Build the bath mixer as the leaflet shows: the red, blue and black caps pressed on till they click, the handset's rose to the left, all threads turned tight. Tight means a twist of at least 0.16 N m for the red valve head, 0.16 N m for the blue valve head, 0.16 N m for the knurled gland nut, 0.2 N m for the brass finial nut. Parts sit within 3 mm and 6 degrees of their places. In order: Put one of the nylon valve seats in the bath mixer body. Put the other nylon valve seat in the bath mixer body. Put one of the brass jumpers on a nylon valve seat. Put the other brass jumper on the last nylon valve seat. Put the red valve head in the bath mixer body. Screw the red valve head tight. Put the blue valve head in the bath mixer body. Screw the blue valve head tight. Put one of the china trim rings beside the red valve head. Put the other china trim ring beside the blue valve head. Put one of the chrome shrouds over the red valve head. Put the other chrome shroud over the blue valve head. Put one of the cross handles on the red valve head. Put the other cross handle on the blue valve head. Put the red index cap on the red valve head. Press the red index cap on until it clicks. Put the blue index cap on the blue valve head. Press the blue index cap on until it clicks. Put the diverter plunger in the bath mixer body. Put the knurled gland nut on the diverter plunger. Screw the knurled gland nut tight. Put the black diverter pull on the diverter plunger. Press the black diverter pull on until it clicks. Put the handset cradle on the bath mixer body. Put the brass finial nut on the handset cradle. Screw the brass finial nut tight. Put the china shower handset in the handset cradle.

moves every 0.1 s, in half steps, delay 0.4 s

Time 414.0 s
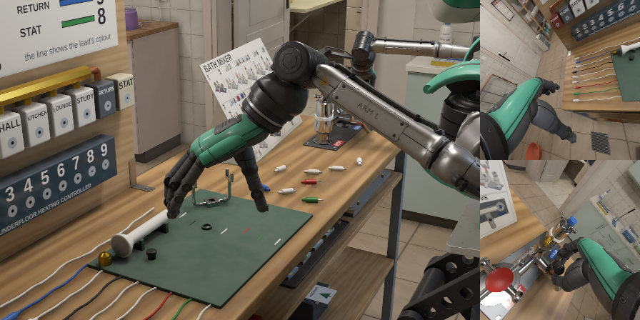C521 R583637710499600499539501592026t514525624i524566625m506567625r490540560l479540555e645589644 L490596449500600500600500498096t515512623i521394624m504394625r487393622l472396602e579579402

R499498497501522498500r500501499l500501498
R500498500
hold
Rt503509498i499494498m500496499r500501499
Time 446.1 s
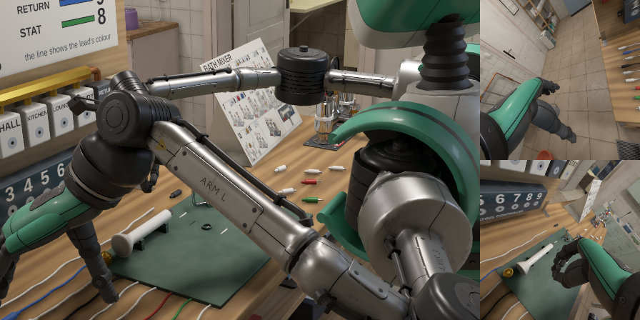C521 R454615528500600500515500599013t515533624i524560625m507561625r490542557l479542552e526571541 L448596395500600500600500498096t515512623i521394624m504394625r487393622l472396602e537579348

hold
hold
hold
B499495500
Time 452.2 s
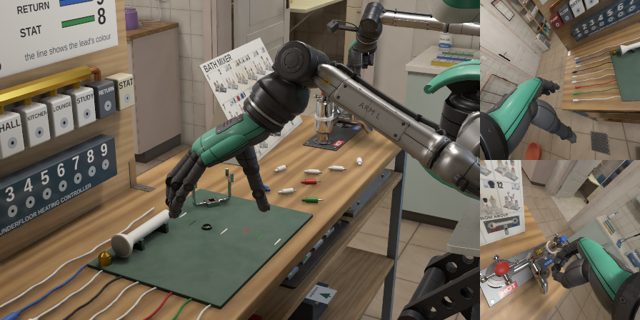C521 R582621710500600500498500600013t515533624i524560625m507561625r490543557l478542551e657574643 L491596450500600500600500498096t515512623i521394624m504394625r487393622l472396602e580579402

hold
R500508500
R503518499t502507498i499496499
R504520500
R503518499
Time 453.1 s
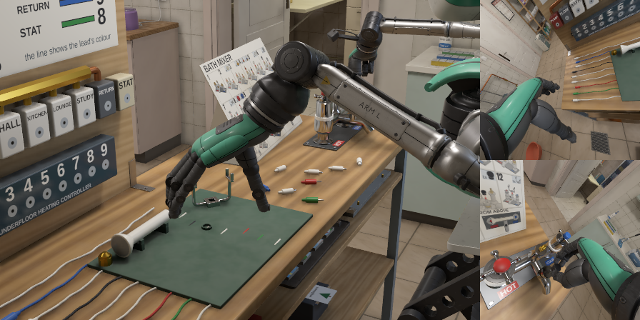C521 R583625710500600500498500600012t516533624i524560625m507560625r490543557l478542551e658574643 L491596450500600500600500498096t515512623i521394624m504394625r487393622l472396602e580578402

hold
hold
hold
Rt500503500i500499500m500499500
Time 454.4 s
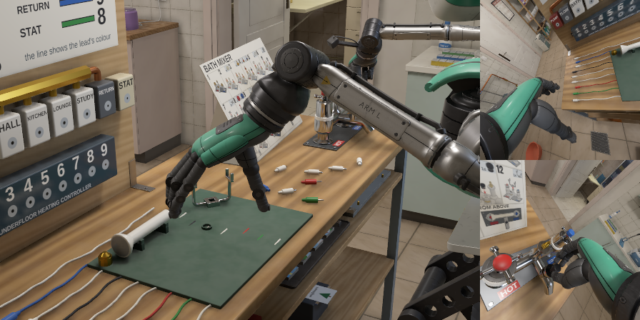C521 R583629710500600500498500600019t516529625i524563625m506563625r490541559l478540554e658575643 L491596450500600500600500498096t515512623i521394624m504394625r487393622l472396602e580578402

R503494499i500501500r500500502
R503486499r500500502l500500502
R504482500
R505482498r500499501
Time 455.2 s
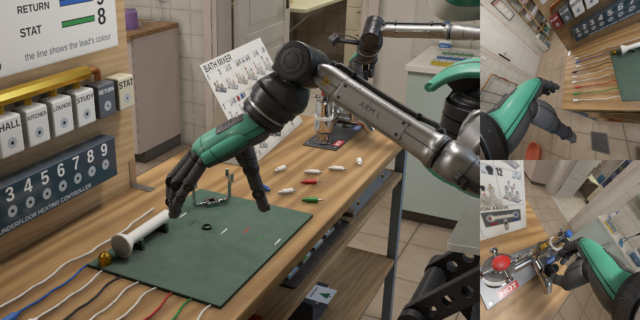C521 R583626710500600500498500600027t515526625i524568625m506568625r490541565l478539559e659575642 L491596450500600500600500498096t515512623i521394624m504394625r487393622l472396602e580578402

Rt500504500i500498500m500497500
Rt500506500i500495500m500495500
Rt500506500m500495500
Rt500506500i500495500m500495500
Rt500505500i500495500m500495500
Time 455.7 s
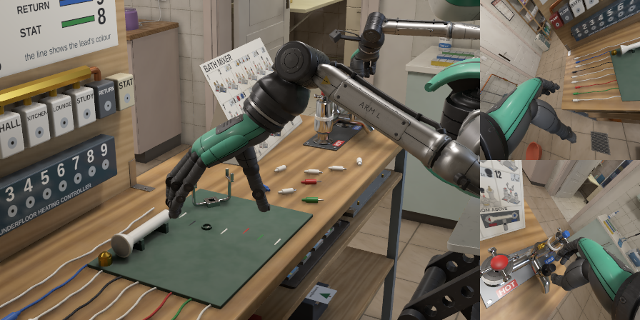C521 R584625710500600500498500600026t515526625i524567625m506567625r490540566l478539560e659575642 L491596450500600500600500498096t515512623i521394624m504394625r487393622l472396602e580578402

Rt500505500i500495500m500495500
Rt500505500i500495500m500495500
Rt500506500i500495500m500495500
Rt500506500i500495500m500495500
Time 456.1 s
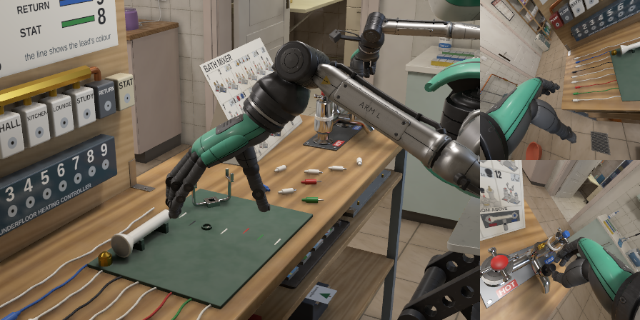C521 R584625709500600500498500600013t515533625i524562625m506561626r490540566l478539560e659575642 L491596450500600500600500498096t515512623i521394624m504394625r487393622l472396602e580578402

Ri500494500m500495500
R500500500t500506498i499497499m500498499
R500506500t501517494i498493497m500493496r500500498l501500498
R500510500t502520492i498492496m499491495r500500497l501500497
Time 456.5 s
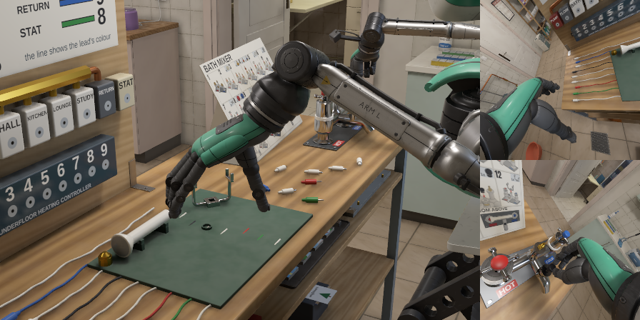C521 R584625709500600500498500600000t515541625i524555626m506554626r490540566l478539560e659575642 L491596450500600500600500498096t515512623i521394624m504394625r487393622l472396602e580578402

R500512500t501510496i499496498m500495498r500500497
R500514500t500502499i499498499m500498499r500500497l501500497
R502516501t501507497i499496499m500496498r500500497
R502520501t503521491i497490496m499490495l500500498
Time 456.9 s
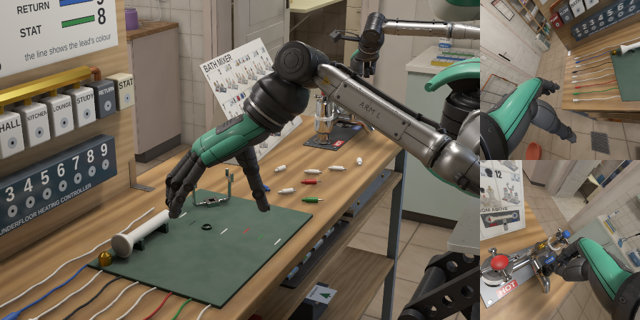C521 R584626710500600500498500600000t515546624i524552625m506551625r490540564l479539558e659575642 L491596450500600500600500498096t515512623i521394624m504394625r487393622l472396602e580578402

R502522501t505532483i496484493m499484491r500501498l500501498
Rt505532482i496484492m499485491r500501498
Rr500501498l500501498
Rr500501498l500501498
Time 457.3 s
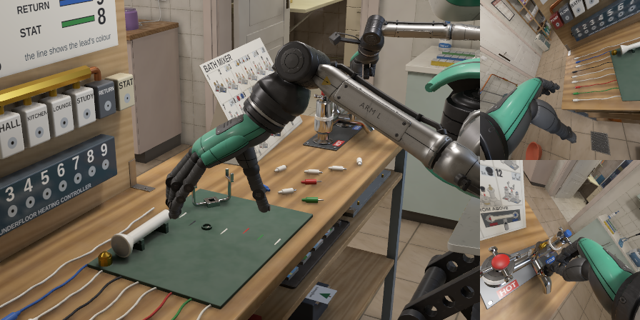C521 R584626709499600501498499600000t515545624i524552625m506551625r490540561l479539555e659575642 L491596449500600500600500498096t515512623i521394624m504394625r487393622l472396602e580578402

R504518500t505529484
R502512501t503517491i498493496m500494495r500500501l500500501
R499504502t501494499i500507500m501509500r500498503
R497498503t500478502i500517502m501514501r500499505l500499504
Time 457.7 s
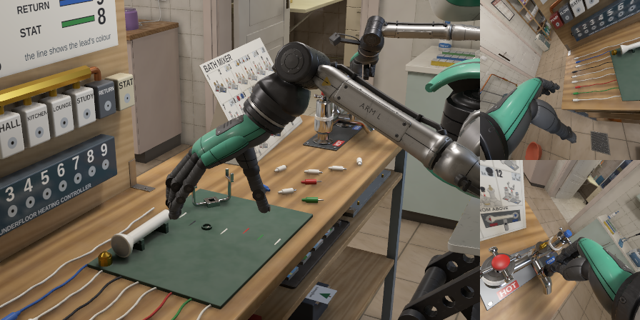C521 R584627710499600501498499600000t515548623i524551625m505549624r490541558l479541552e659575642 L491596449500600500600500498096t515512623i521394624m504394625r487393622l472396602e580578402

R495492502t499477502i500513501m500516501
R497490501i500512500m500512501r500500503
R500494500t500493500i500505499r500500502l500500502
R500508500r500500502
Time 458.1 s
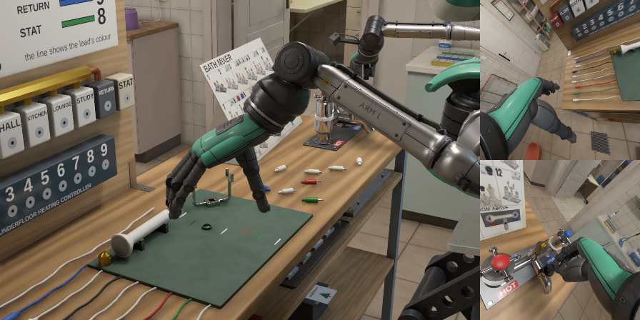C521 R583627710500600500498500600011t515536624i524562626m506560625r490540561l478540555e658575643 L491596450500600500600500498096t515512623i521394624m504394625r487393622l472396602e580579402

R498520499r500500502l500500502
R497526501r500500502
R497526501
R500516500l501499501
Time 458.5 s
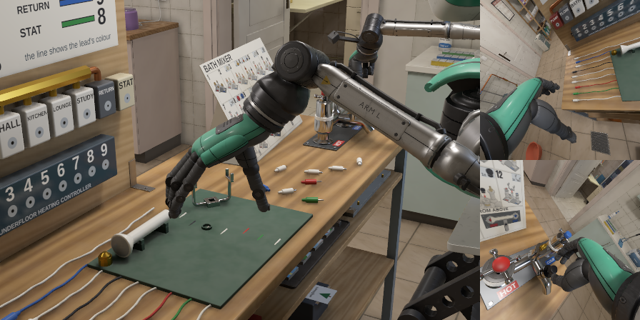C521 R583626710500600500498500600030t515525624i524570625m506569625r490540564l478540557e658575643 L491596449500600500600500498096t515512623i521394624m504394625r487393622l472396602e580578402

Rl501499501
hold
hold
Rt500504500i500496500m500495500
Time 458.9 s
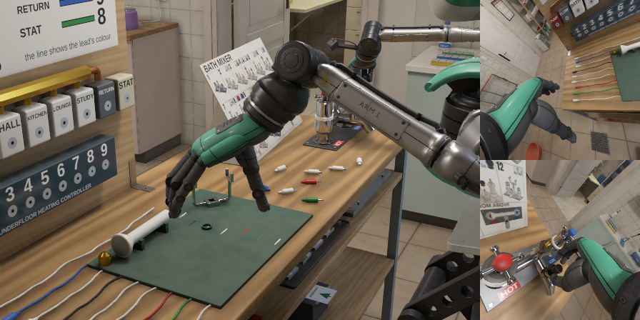C521 R582631710500600500498500600030t515524624i524570625m506569625r490540566l478540559e657575643 L491596450500600500600500498096t515512623i521394624m504394625r487393622l472396602e580578402

hold
Rt500504500i500496500m500495500
Rt500504500i500496500m500495500
Rt500504500i500496500m500495500
Rt500504500i500496500m500495500
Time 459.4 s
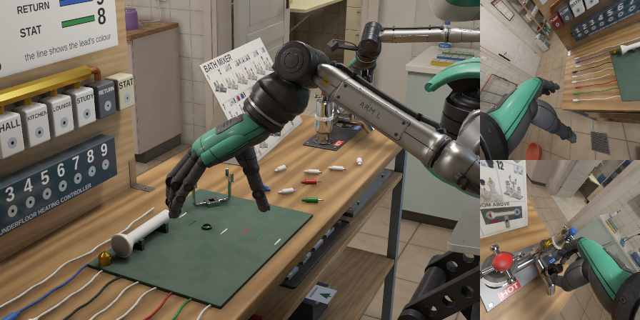C521 R583631710500600500498500600023t515527624i524566625m506565625r490540566l479539559e657575643 L491596450500600500600500498096t515512623i521394624m504394625r487393622l472396602e580578402

Rt500504500i500496500m500495500
Rt500499500i500496500m500500499
Ri500496500m500501499
Ri500496501
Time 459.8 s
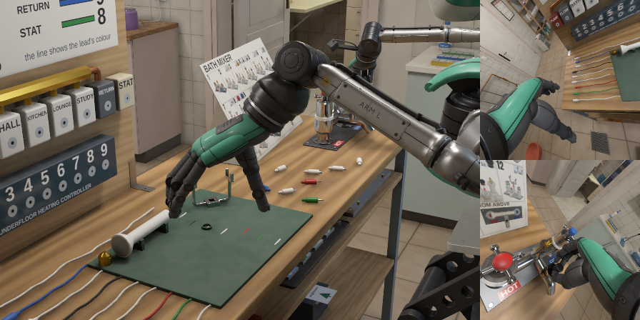C521 R583631710500600500498500600015t515531624i524561625m506560626r490540566l479539559e657575643 L491596450500600500600500498096t515512623i521394624m504394625r487393622l472396602e580578402

Ri500496500
Ri500494500
Rt500504499i499497499m500499500
Rt500509498i499497498m500497499r500500498l500500498
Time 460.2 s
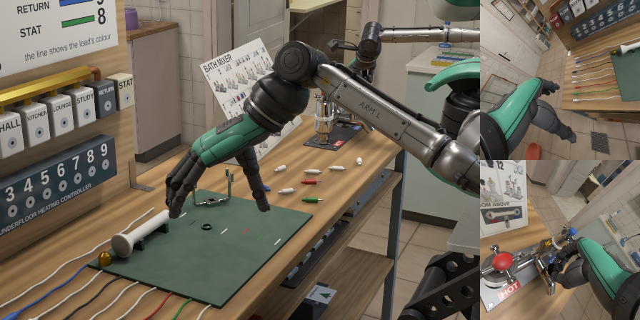C521 R583631710500600500498500600014t515530624i524558626m506560625r490540566l479539559e657575643 L491596450500600500600500498096t515512623i521394624m504394625r487393622l472396602e580578402

R500496500t500507498m500498499r500500497
R500492500m500498499l501500497
R500490500t501505499i499497499m500497499r500500497
R500490500t501506498m500496498r500500497l501501498
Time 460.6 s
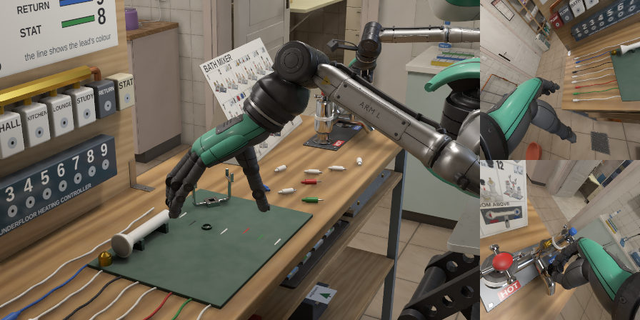C521 R583631710500600500498500600009t515532624i524554625m506560625r490540565l479539558e657575643 L491596450500600500600500498096t515512623i521394624m504394625r487393622l472396602e580578402

R500490500t501507498r500500497l500500498
Rt500508498i499496499m499495498r500500497l500500498
Rt500510498m499494498l500500498
Rt501510497i499495498r500501497l500501498
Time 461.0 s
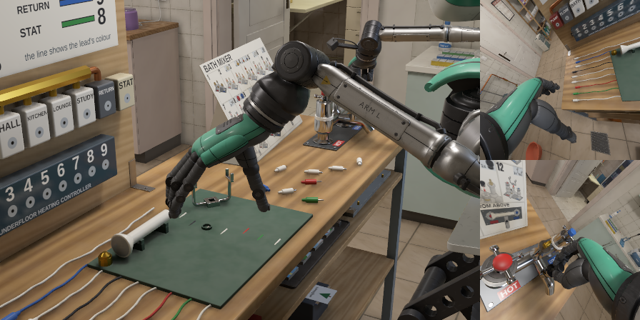C521 R583630710500600500498500600009t515533624i524554625m507560625r490540562l479539556e657575643 L491596450500600500600500498096t515512623i521394624m504394625r487393622l472396602e580578402

Rt501512497i499494498m500493497l500501498
R501494498
R501498498r499501499l500501499
R501502498
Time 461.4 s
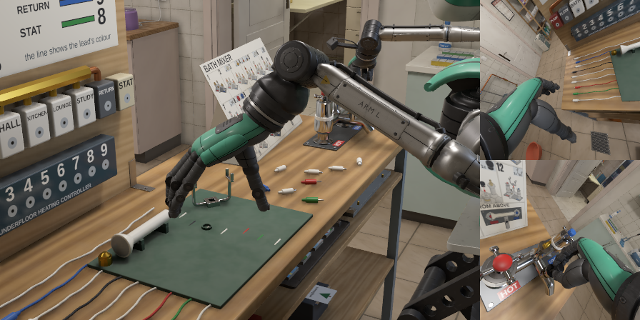C521 R582630710500600500498500600008t515533624i524553625m506559625r491541558l479540553e657575643 L491596450500600500600500498096t515512623i521394624m504394625r487393622l472396602e580578402

R501506498
R500506500r500501499l500501499
hold
R500502500
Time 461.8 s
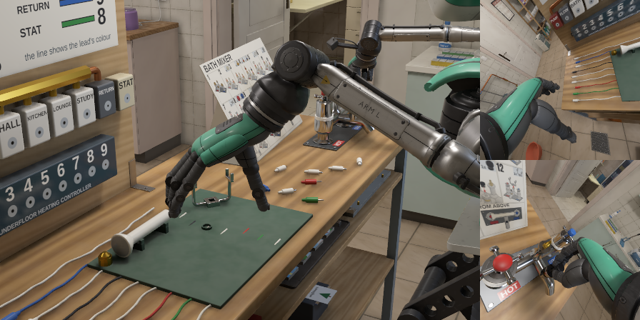C521 R582630710500600500498500600008t515533624i524553625m506559625r490541557l478541551e657575643 L491596450500600500600500498096t515512623i521394624m504394625r487393622l472396602e580578402

hold
R501500498
hold
Rt500506498i499498499m500496498
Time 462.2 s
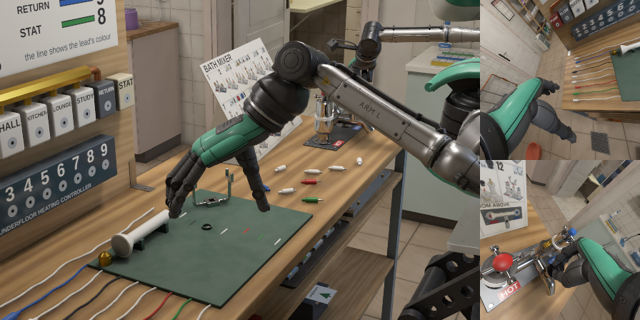C521 R582631710500600500498500600007t515533624i524553625m506559625r490542556l478542551e657575643 L491596450500600500600500498096t515512623i521394624m504394625r487393622l472396602e580578402

Rt500500499i500499500m500499500
R500498500t500499500i500501500m500501500
Rt500499500i500502500m500502500
Rt500499500i500503500m500503500
Rt500498500i500503500m500503500
Rt500492500i500513500m500508500r500500503l500498503
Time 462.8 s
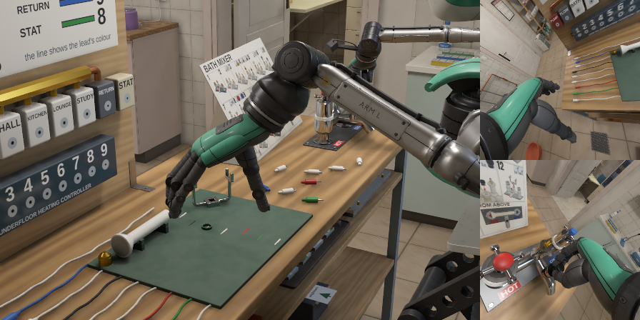C521 R582631710500600500498500600009t515532624i524553625m506560625r490542556l478542551e657575643 L491596450500600500600500498096t515512623i521394624m504394625r487393622l472396602e580578402

Rt500492500i500513500m500508500r500499503
Rt500495500m500505500r500498507l501498506
Rt500499500m500501500l500500504
R500496500t500501500r500500504l500500502
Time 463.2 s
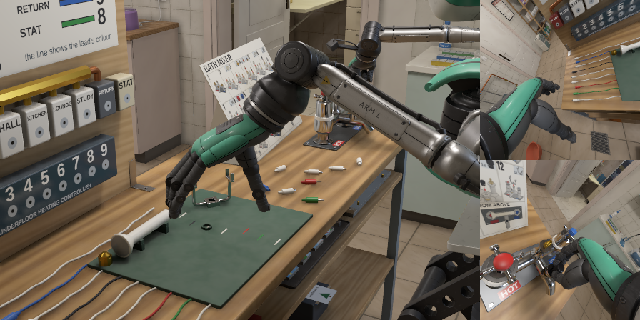C521 R582631710500600500498500600015t515530624i524557625m506563625r490542556l478542551e657575643 L491596450500600500600500498096t515512623i521394624m504394625r487393622l472396602e580578402

R500486500r500500502l500500502
R500474500r500500502
R500462500r500500502
R500452500l501500501
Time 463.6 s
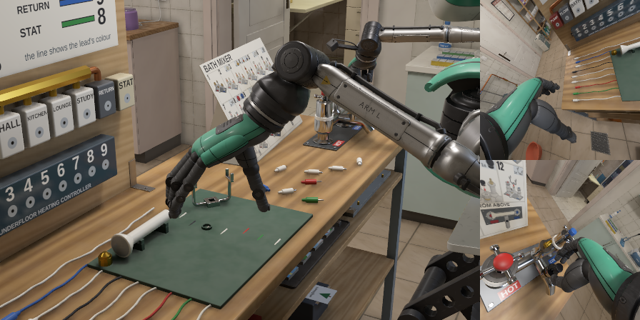C521 R582631710500600500498500600030t515524624i524569625m506570625r490540563l478540557e657575643 L491596450500600500600500498096t515512623i521394624m504394625r487393622l472396602e580578402

R502444501
R500446500
R500458500l500499501
R500474500
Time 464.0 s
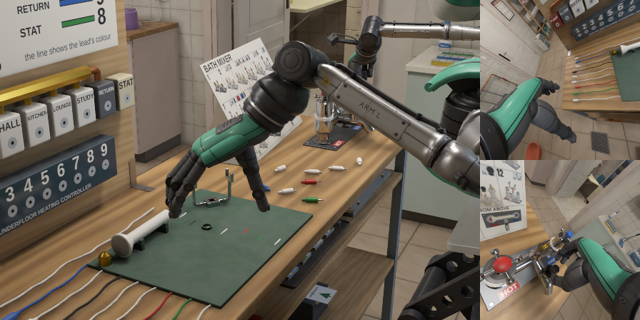C521 R582625710500600500498500600030t515524624i524569625m506570625r490540565l478540558e657575643 L491596450500600500600500498096t515512623i521394624m504394625r487393622l472396602e580578402

hold
hold
R500500500
hold
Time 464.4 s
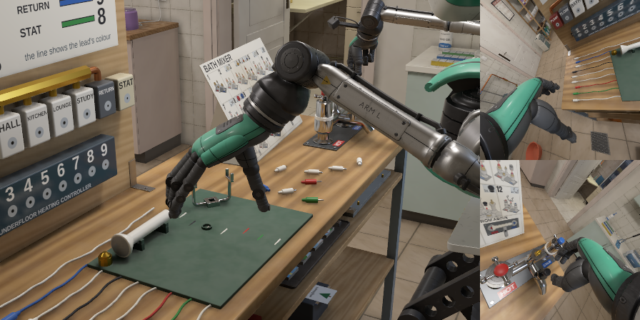C521 R583614710500600500498500600030t515524624i524569625m506570625r490540566l479539559e657573643 L491596450500600500600500498096t515512623i521394624m504394625r487393622l472396602e580578402

hold
Rt500499501i500502501
Rt500491502i500511502m500506501r500500503l500500501
Rt500479502i499522502m499518502r499501525l501498514
Rt500470499i497530499m498527502r496526550l499510538
Rt501473496m498527499r497557549l494542546
Rt501484497i498513497m499519498r499557527l492564525
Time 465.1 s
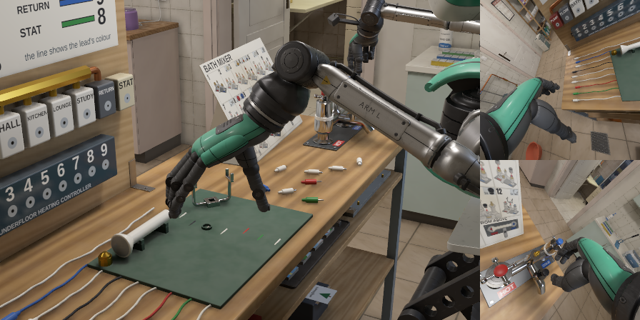C521 R583614710500600500498500600035t515522625i524573626m506571625r490540567l479539560e657573643 L491596450500600500600500498096t515512623i521394624m504394625r487393622l472396602e580578402

Rt500493498r501533506l495549503
Rr501515498l499523494
Rr500509498l501507497
R493500491t500505502i500494501m500495500r500498498l500483505
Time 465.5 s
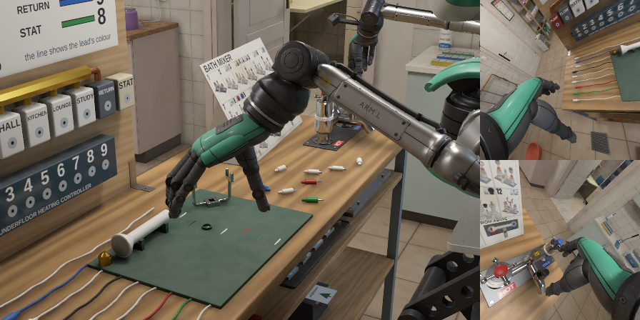C521 R582614710500600500498500600094t515492624i521602626m505600627r487580622l475565608e657573643 L491596450500600500600500498096t515512623i521394624m504394625r487393622l472396602e580578402

R482500475500498500500t500511502i500489501m500489500r500489499l500489505
R464498455500496500500t500515501i500488500m500489499r500488500l500497502
R446498435500494500500i500489500m500489500r500488500l501500501
R436500423500492500500i500488500m500488500r500487500l501493501e474488505
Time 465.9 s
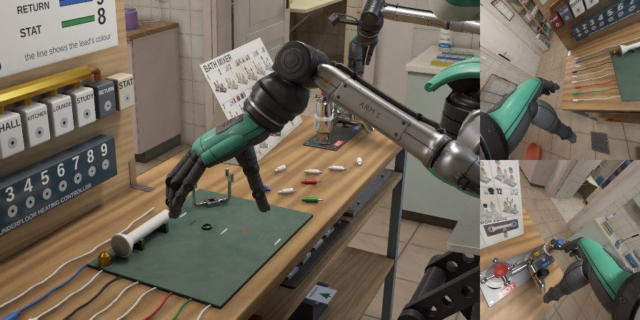C521 R582614710500600500498500600096t515488623i521605625m504606626r488604622l472601604e657573643 L491596450500600500600500498096t515512623i521394624m504394625r487393622l472396602e580578402

R431500419498492499500t500505499i500488500m500488500r500488500l500490501e471484503
R430498416497492501500t500510500i500491500m499488500r500495500l500496500e460482503
R431500414500492500500t500511500m499495500r500496500l500497499e457482504
R428498415500492500500t500504500i500499500m500499500l500497500
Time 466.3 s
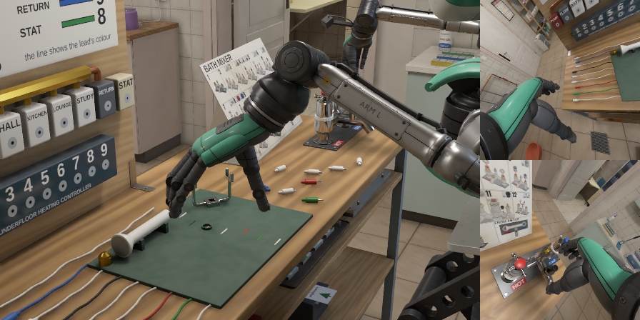C521 R573614699500600501495499600071t515504625i521589625m505592625r488588621l473590609e654572644 L491596450500600500600500498096t515512623i521394624m504394625r487393622l472396602e580578402

R428498415500492500500t501506499i500494499m500497499
R431500414498492499500t500501500i500499500m500498500
R431500414497492501500t500506500i500497500m500498500
R430500416499494502500t499500500i500502500e432480492
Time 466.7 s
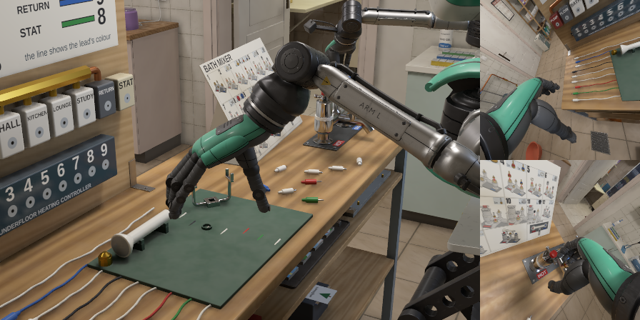C521 R558614681500600501489499599050t515514625i521578625m504579625r488579621l473581609e644568645 L491596450500600500600500498096t515512623i521394624m504394625r487393622l472396602e580578402

R430500416500494500500i500502500e427478488
R431498414500492500500t500498500e427480484
R431498414500492500500
R431500414498492499500
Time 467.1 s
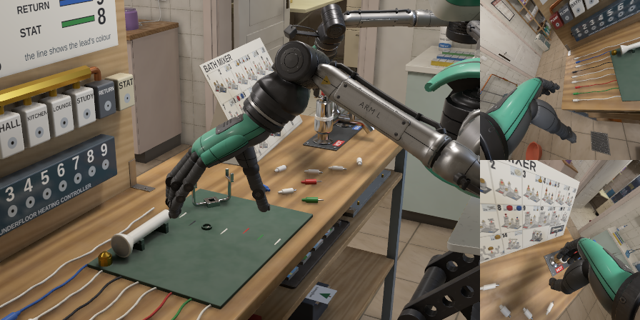C521 R543614662500600500483500599044t515518624i521575625m504577625r488578621l473580609e631565644 L491596450500600500600500498096t515512623i521394624m504394625r487393622l472396602e580579402

R428498415497492501500
R430500416499492502500e422488463
R430500416500492500500
R431498414500492500500
